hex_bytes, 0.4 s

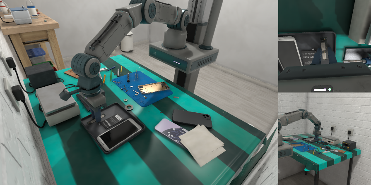R -165 439 453, 0 100 0, -68 0 73, 19. Camera 455, 1 57 82, 100 -1 0

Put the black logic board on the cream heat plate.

80D8215C17F984C80FD91
